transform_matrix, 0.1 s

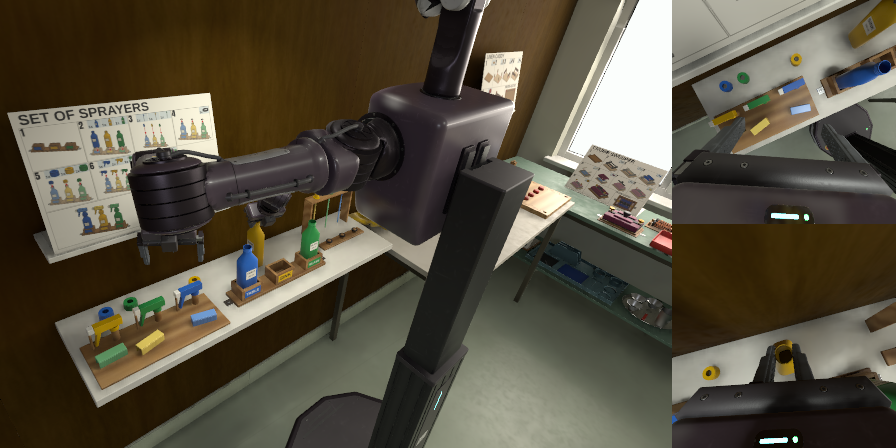R 540 71 969, 57 -11 -81, -19 -98 0, 22. L 423 397 1050, 23 -13 -96, -50 -87 0, 110. Base. Camera -351 731 1691, 55 -65 -53, -70 -70 13
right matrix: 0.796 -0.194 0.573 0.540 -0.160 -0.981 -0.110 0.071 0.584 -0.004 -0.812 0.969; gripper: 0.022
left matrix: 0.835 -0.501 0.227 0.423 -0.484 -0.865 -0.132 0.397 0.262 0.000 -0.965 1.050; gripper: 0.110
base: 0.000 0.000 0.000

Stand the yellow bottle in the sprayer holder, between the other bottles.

right matrix: 0.803 -0.108 0.587 0.535 -0.084 -0.994 -0.068 0.070 0.591 0.005 -0.807 0.996; gripper: 0.000
